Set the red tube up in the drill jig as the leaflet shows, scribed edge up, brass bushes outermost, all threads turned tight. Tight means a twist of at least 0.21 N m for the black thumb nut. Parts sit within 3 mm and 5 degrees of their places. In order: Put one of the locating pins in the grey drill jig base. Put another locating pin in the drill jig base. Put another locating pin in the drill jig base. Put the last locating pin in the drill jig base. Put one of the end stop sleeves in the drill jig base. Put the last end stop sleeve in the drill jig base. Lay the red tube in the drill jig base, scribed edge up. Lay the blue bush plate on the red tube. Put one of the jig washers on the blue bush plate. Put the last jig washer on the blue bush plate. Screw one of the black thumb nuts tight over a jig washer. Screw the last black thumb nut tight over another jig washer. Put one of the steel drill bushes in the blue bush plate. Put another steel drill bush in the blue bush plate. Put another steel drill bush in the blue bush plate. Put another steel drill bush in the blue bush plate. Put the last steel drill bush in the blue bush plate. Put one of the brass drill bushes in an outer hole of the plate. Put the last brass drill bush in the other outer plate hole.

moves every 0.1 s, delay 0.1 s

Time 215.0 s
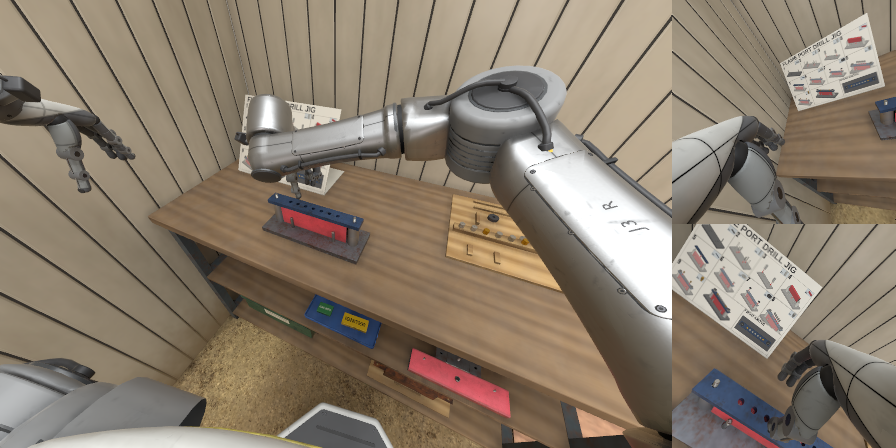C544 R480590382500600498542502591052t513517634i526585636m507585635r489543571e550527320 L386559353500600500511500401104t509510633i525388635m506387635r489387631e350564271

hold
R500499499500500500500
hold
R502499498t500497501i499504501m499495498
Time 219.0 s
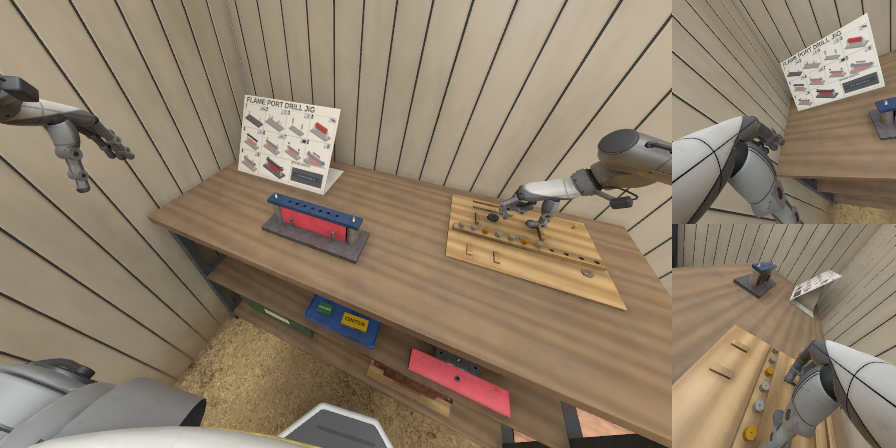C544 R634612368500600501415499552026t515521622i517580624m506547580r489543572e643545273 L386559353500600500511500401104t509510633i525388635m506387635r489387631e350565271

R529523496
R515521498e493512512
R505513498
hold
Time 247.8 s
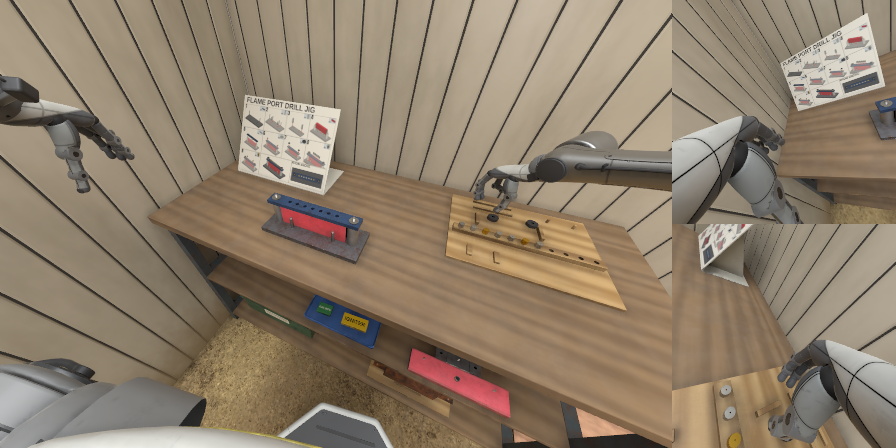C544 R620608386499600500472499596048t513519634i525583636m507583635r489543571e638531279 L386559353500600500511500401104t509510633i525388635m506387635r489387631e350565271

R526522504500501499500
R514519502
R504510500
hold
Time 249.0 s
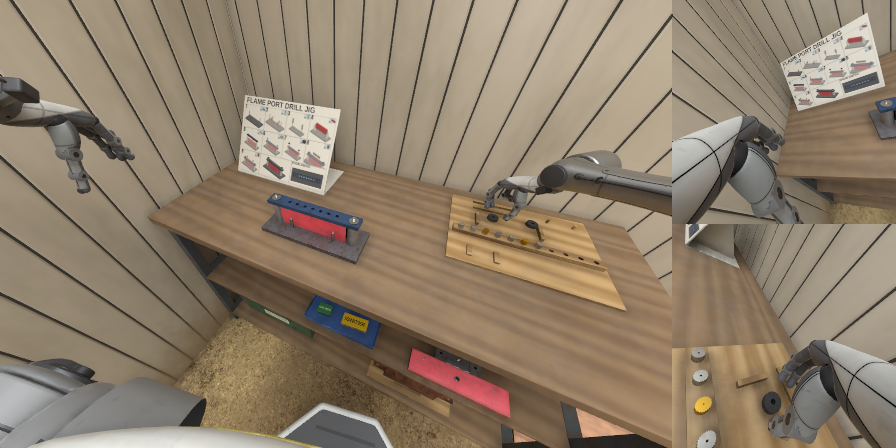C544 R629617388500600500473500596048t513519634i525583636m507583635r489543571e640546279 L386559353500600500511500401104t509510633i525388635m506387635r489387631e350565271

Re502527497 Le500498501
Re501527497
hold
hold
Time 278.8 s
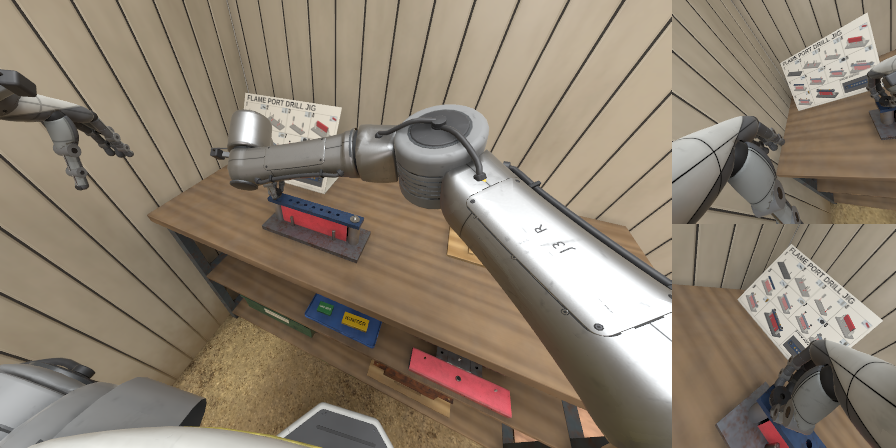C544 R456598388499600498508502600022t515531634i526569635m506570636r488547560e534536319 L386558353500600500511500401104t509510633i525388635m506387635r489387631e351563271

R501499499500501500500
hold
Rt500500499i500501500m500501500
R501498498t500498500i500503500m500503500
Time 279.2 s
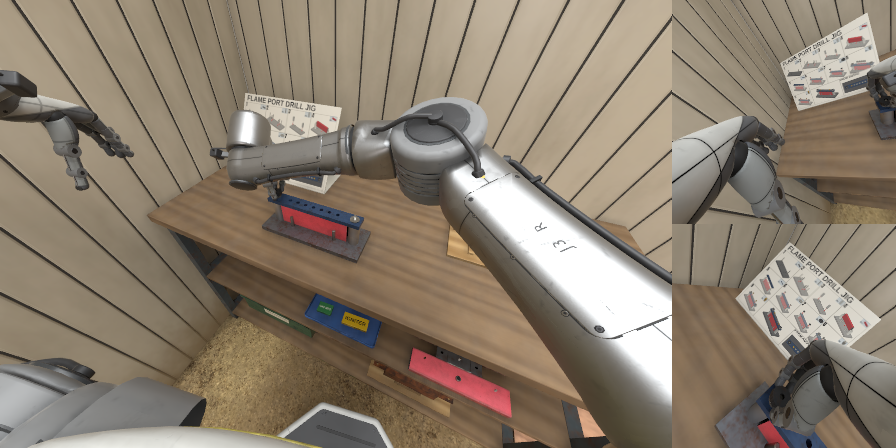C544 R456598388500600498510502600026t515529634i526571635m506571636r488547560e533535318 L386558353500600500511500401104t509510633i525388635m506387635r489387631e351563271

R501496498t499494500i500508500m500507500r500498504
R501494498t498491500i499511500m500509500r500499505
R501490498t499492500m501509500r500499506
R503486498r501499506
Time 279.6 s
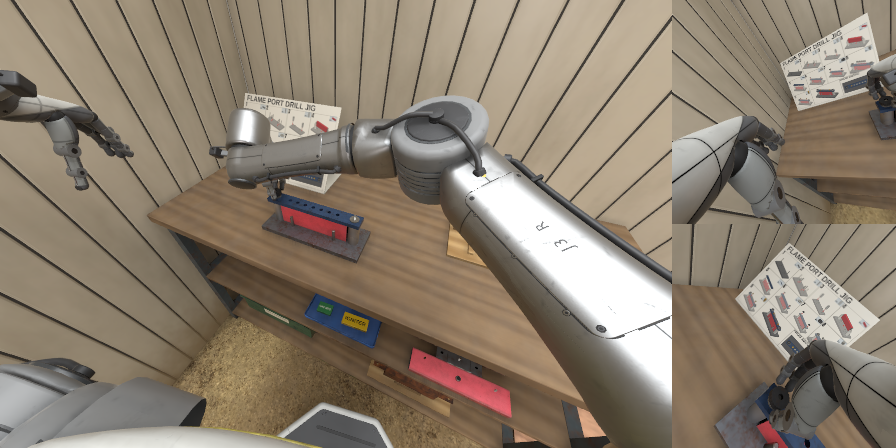C544 R456597388500600498510502600042t514522634i526581635m506579636r488546564e533534318 L386558353500600500511500401104t509510633i525388635m506387635r489387631e351563271

R510482498i500501500r501499505
R520482498500501500500r500498504
R536489498e532488505
R550497498500501500500e545489506
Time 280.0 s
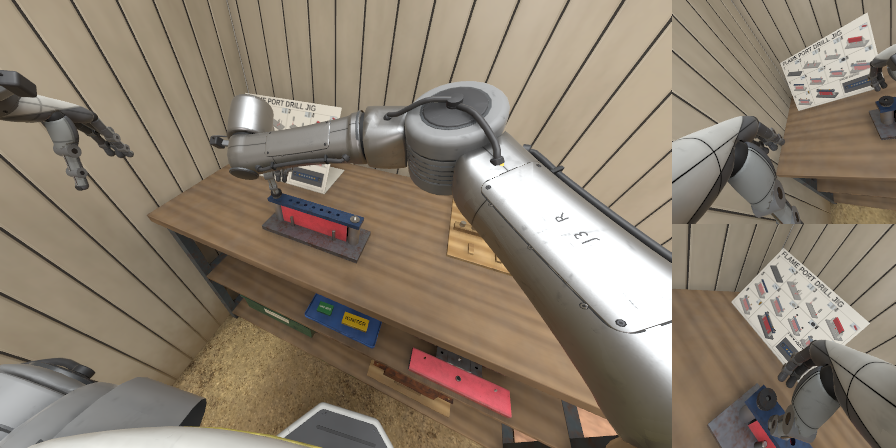C544 R462590388500600498510502599048t513518634i526583635m507583636r489544570e542528320 L386558353500600500511500401104t509510633i525388635m506387635r489387631e351563271

R557502497500502500500
R559504496499502500500
R559506497499502500500
R559506497499503500500e549498496
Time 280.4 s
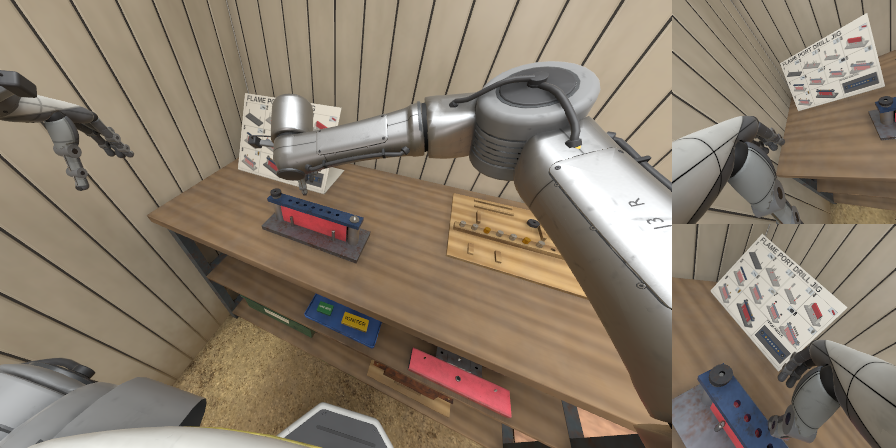C544 R485591387499600499513501599048t513518634i526583635m507583636r489543571e566527320 L386558353500600500511500401104t509510633i525388635m506387635r489387631e350563271

R558506497499503499500e546497493
R558505496499503499500e544500492
R559506496500503499500e544502490
R559506497500503500500e544502487
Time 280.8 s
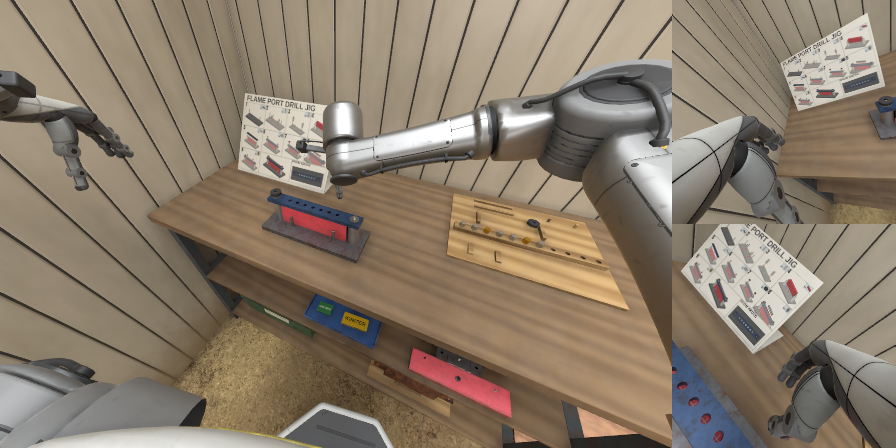C544 R510594386500600499517501599048t513518634i526583635m507583636r489543571e586526316 L386558353500600500511500401104t509510633i525388635m506387635r489387631e350563271

R558506497500503500500e542502485
R558505497499504500500
R558505497499504500500
R557506497500503500500
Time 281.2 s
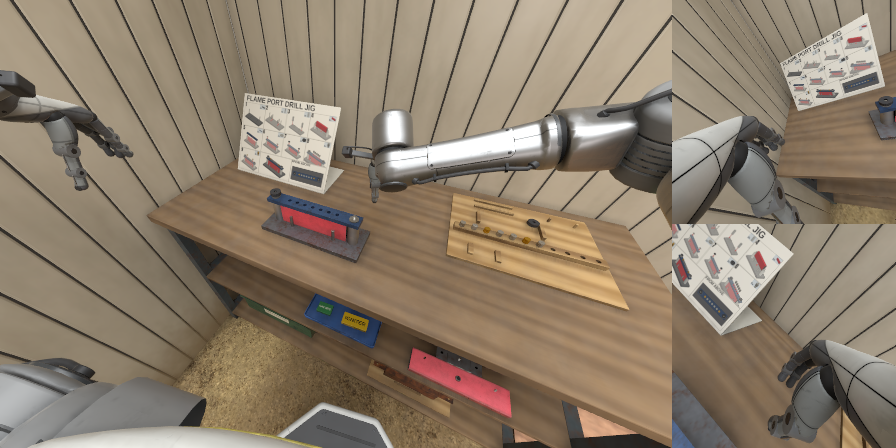C544 R534597385499600499522501598048t513518634i526583635m507583636r489543571e605527309 L386558353500600500511500401104t509510633i525388635m506387635r489387631e350564271

R557506496500503499500e534504480
R558505497500504499500e532501478
R558505497500504500500e530503478
R558505497500504500500e529504477
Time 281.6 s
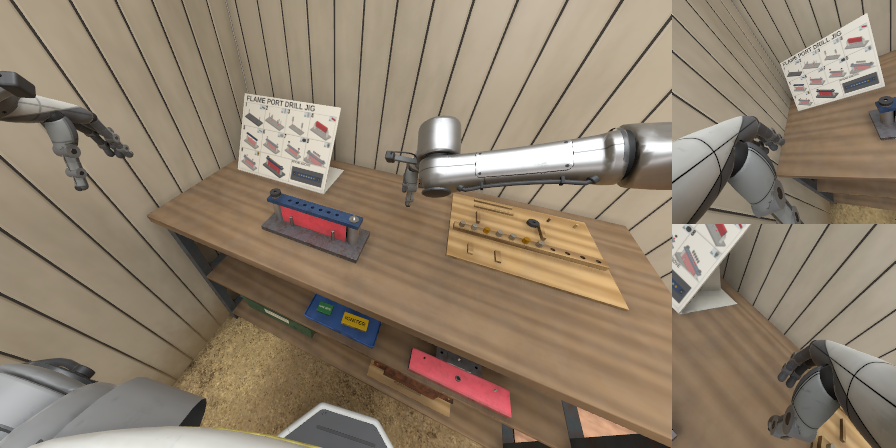C544 R559600384500600499527501596048t513518634i526583635m507583636r489543571e619528299 L386558353500600500511500401104t509510633i525388635m506387635r489387631e350564271

R558505496500503500500e526503477
R558506496500503500500e525504476
R558505497501504500500e523506477
R558505497501504500500e520504478
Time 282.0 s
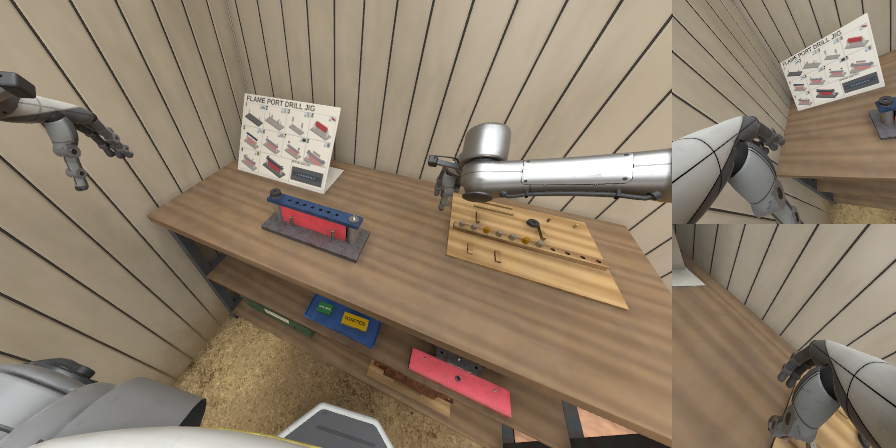C544 R583602383499600499531501595048t513518634i526583635m507583636r489543571e631530288 L386558353500600500511500401104t509510633i525388635m506387635r489387631e350564271

R558505497500503499500
R558506497500503499500
R557506496501503500500
R558505496501503500500e513504482
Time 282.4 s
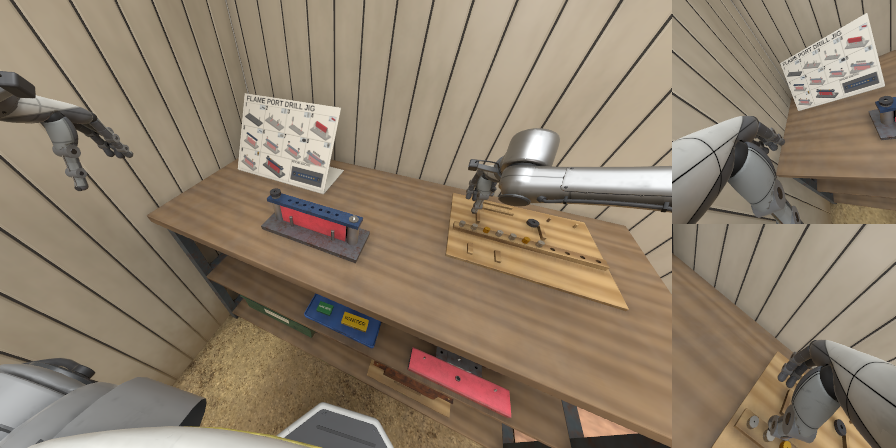C544 R608605383500600500536500593048t513518634i526583635m507583636r489543571e638532279 L386558353500600500511500401104t509510633i525388635m506387635r489387631e350564271

R558505496500503500500e510503485
R558505497e508504488
R558506497501502500500e507505490
R557506497501502499500
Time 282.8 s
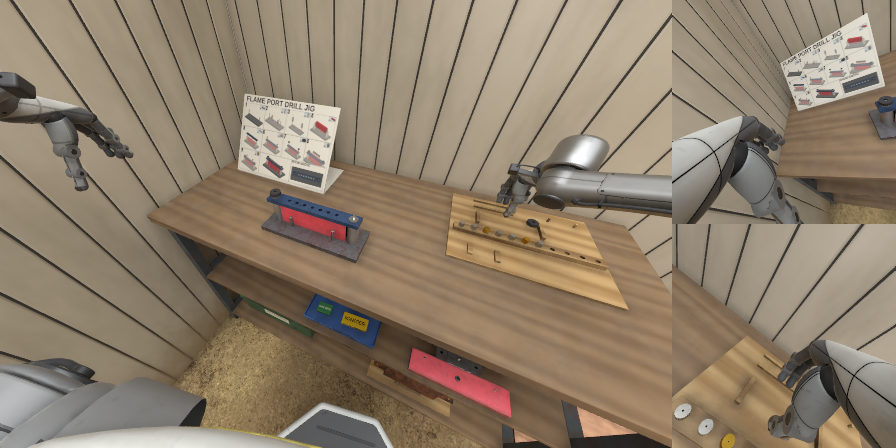C544 R632608382499600499539501592048t513518634i526583635m507583636r489543571e642533273 L386558353500600500511500401104t509510633i525388635m506387635r489387631e350564271

R553508497501502499500
R546511497
R532515497
R518516498
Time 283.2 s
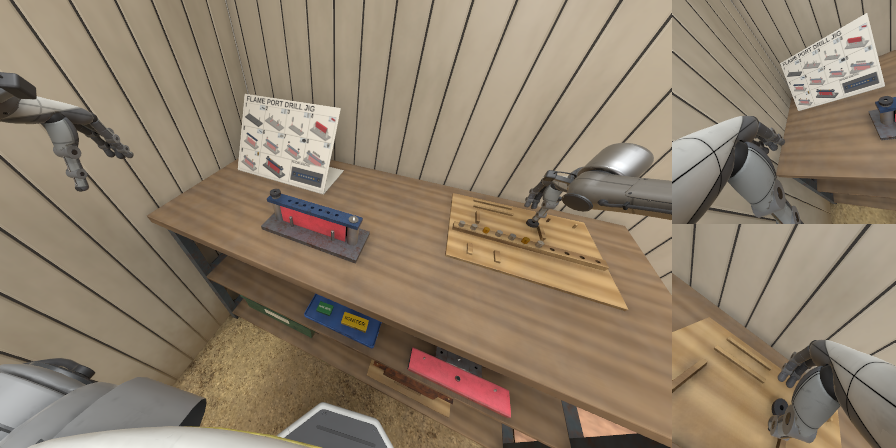C544 R653612381500600500540500591048t513518634i526583635m507583636r489543571e644537271 L386558353500600500511500401104t509510633i525388635m506387635r489387631e350564271

R507509499
hold
R499499499
hold
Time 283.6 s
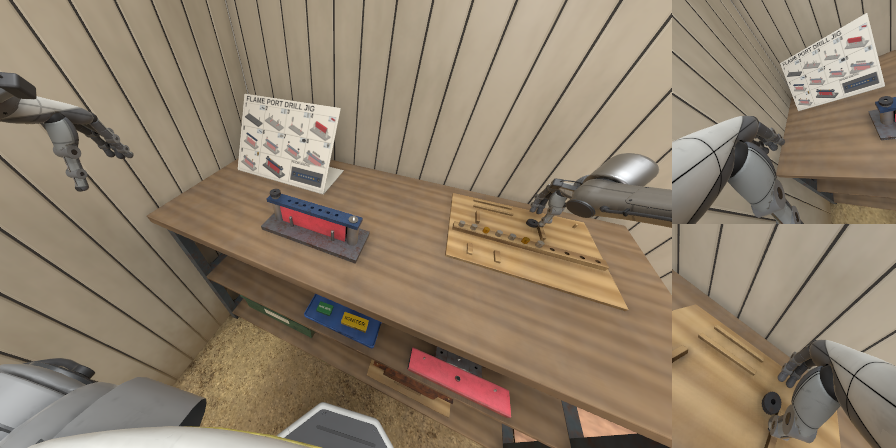C544 R656616381500600500540500591048t513518634i526583635m507583636r489543571e644539271 L386558353500600500511500401104t509510633i525388635m506387635r489387631e350564271

hold
hold
R499500499
R498500499
R498500499
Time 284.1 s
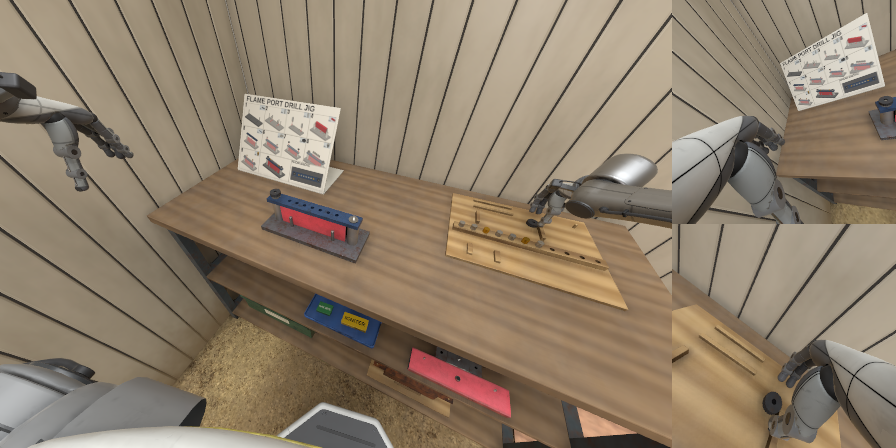C544 R656616381500600500541499591048t513518634i526583635m507583636r489543571e644539271 L386558353500600500511500401104t509510633i525388635m506387635r489387631e350564271

hold
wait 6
R500500499m500499499
R501505500t501504500i500496500m500495499
R502510500t501505500i500495500m500495500
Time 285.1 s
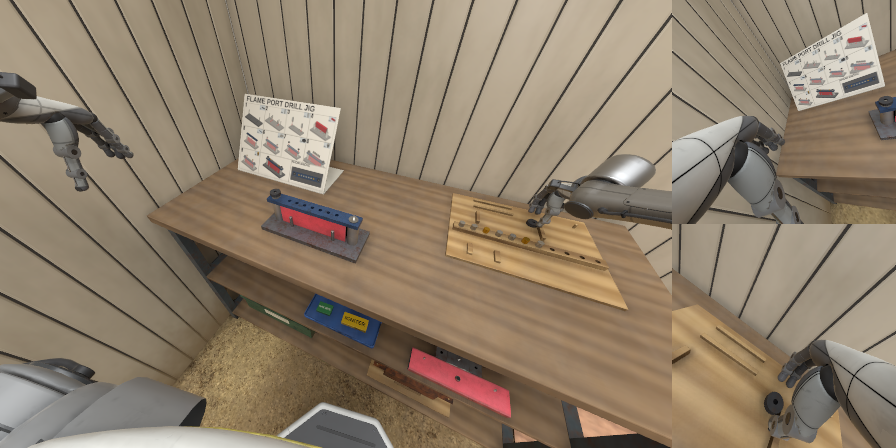C544 R656617381500600501541499591046t513519634i526582635m507582635r489543571e644540272 L386558353500600500511500401104t509510633i525388635m506387635r489387631e350564271

R502512499499500501500i500495500m500496500e497505506
R501510499t501504500i500496500m500496500e497504505
R501506499t501504500i500496500m500495500e498504504
R500504499i500496500m500495500e498503504
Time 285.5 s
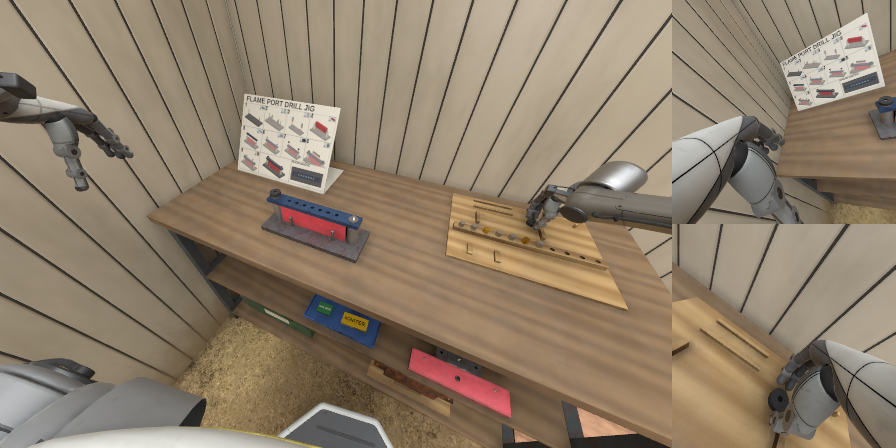C544 R656622381499600499541501591034t514525634i526576635m507576635r489543571e643541273 L386558353500600500511500401104t509510633i525388635m506387635r489387631e350564271

Rt501504500i500496500m500495500
Rt501504500i500496500m500495500
Ri500496500m500495500
R500500498t500499500i500495500m499500500
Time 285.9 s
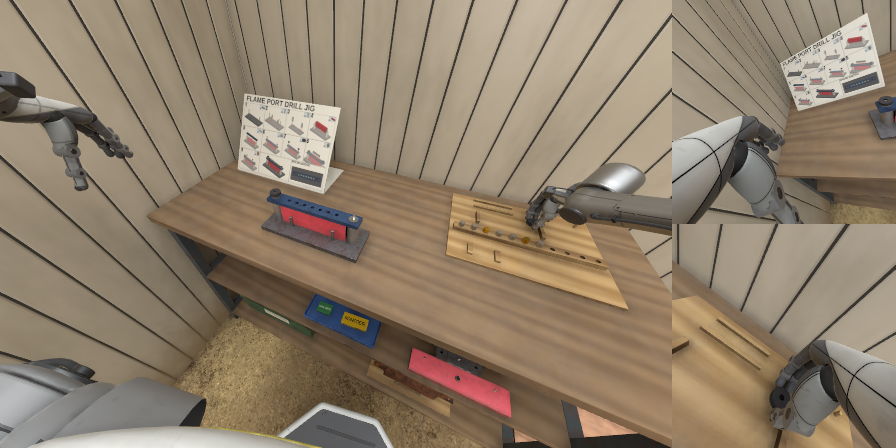C544 R656622381499600500541501591027t515528634i526571635m507571636r489543571e643541274 L386558353500600500511500401104t509510633i525388635m506387635r489387631e350564271

Ri500495500m500501500
Rt500503499i500500499m500498499
Rt501510498i499499499m500495499r500501499
Rt501509499r501500497
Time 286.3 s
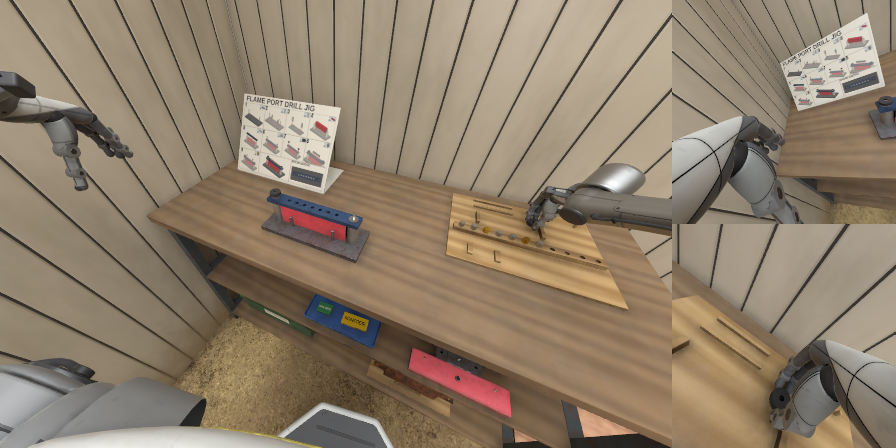C544 R656622381499600500541501591025t515528634i526570635m507570635r489543571e643541273 L386558353500600500511500401104t509510633i525388635m506387635r489387631e350564271

Rt501506499m500497499
R500498499t500507499i500497500m500496499r500500497
R500495499t500508498i500496499m500496498r500500497
R500490499t500508498m500495498r500500497
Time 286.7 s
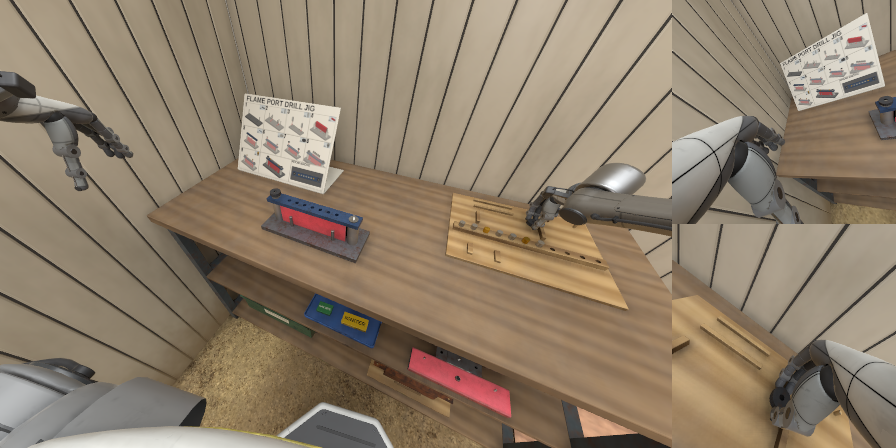C544 R656622381499600499541501591025t515529634i526570635m507570636r489544567e643541273 L386558353500600500511500401104t509510633i525388635m506387635r489387631e350564271

R497484499t501509498m500494498r500500497
R491479498500499500500t501509498r500501497
R478475496500496500500t500509498r500501497
R465474494500493500500t501510498i499496499
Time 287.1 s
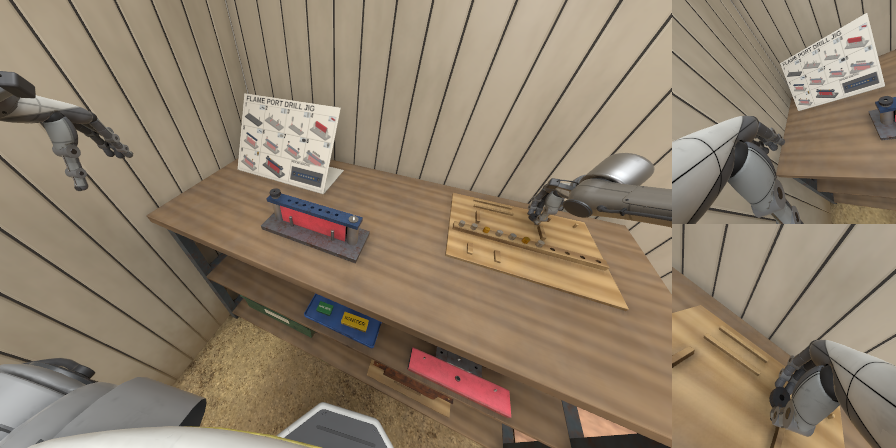C544 R651614380500600500538501592024t515529634i526570635m507569635r489544563e643537271 L386558353500600500511500401104t509510633i525388635m506387635r489387631e350564271

R454477493500491500500t501511498i499495499m500494498r500501498e500485495
R447482492500489500500t501512498m500493498e498486499
R444486492500487500500t501512498r500501499
R444488492500486501500t501512497r500502499
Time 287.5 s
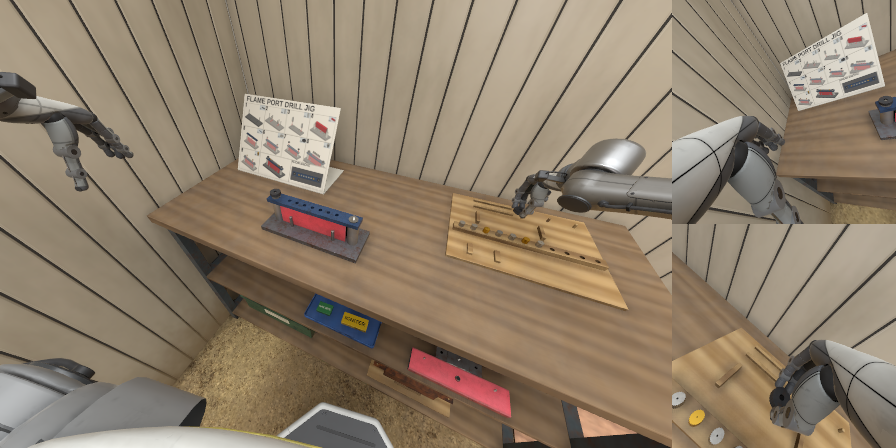C544 R630606378501600500524500597024t515529634i526569635m507569636r489545561e644531269 L386558353500600500511500401104t509510633i525388635m506387635r489387631e350564271

R444488492499485501500t501512497
R444488491499484501500t501512497e494490507
R444487492500484501500t501511497
R444487492500483501500t500511497m500493497
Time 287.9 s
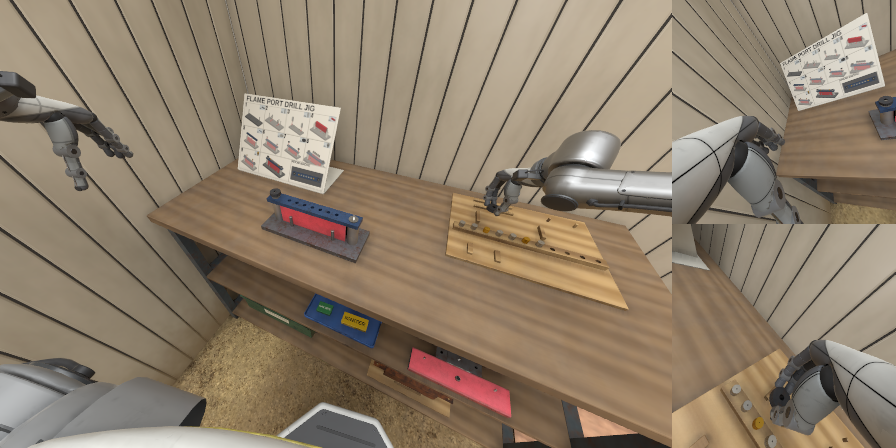C544 R607601375500600500501500600024t515529634i526570635m507570636r489547560e642527270 L386558353500600500511500401104t509510633i525388635m506387635r489387631e350564271

R444488492499483501500t500511497
R444488491499483500500t500511497e489491515
R444488492500482500500t501512497e487490517
R443488492500482501500t501512497e486491518
